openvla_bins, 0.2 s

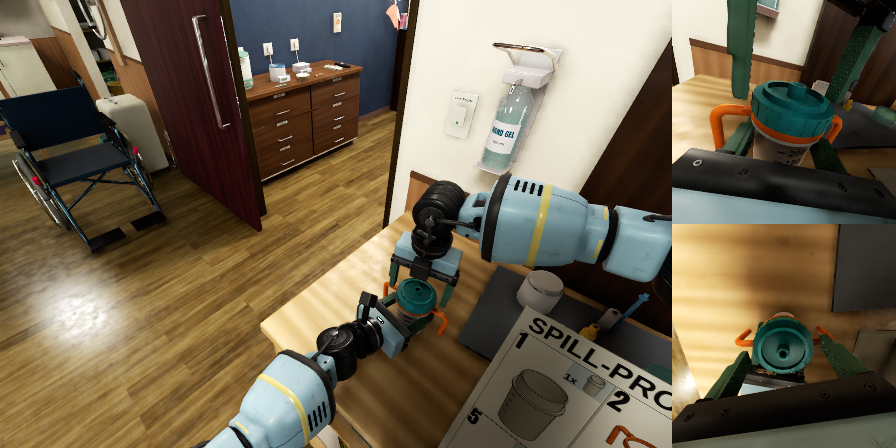R 168 135 629, 0 77 63, 87 31 -39, 95. L 171 178 668, 81 -28 51, 58 51 -64, 65. Base. Camera 622, 0 -78 -63

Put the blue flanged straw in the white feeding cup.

145 111 113 126 124 125 220 128 128 128 128 128 128 128 128 128 128
